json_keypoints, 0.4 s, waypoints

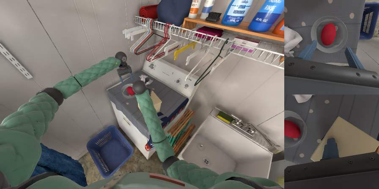R 712 -17 154, 48 -23 -85, -27 -96 11, 0. L 860 154 177, -6 -12 -99, -51 86 -7, 80. Head 1 47. Camera 142 5 780, 67 1 -74, 2 -100 0
{"right": {"points": [655.1, 10.6, 255.4, 715.1, -7.7, 152.7, 709.7, -26.8, 154.8]}, "left": {"points": [867.1, 168.3, 296.1, 834.9, 196.9, 173.6, 885.3, 111.4, 180.8]}, "head": [0.021, 0.825]}

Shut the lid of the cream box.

{"right": {"points": [654.1, 12.3, 282.0, 715.4, 2.0, 177.7, 705.3, -33.3, 181.8]}, "left": {"points": [868.0, 168.6, 295.7, 835.8, 197.3, 173.2, 886.2, 111.7, 180.4]}}
